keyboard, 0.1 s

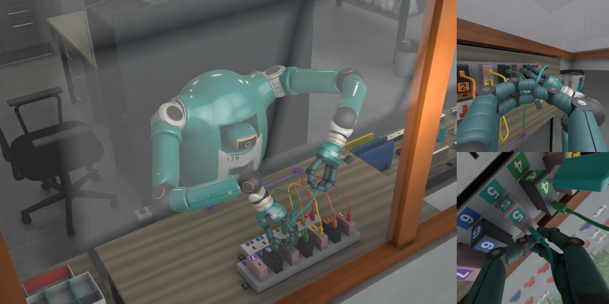R 141 1128 1175, 47 84 -26, 87 -49 0, 0, tips 0 -1 141, 12 13 147, -12 -4 141. L 220 975 1248, -43 71 -56, -66 -67 -34, 0, tips 0 7 130, 12 -4 131, -12 -3 130. Base. Camera 1233, -2 55 83, 100 4 0

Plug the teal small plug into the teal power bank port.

R> f4 s1 l1
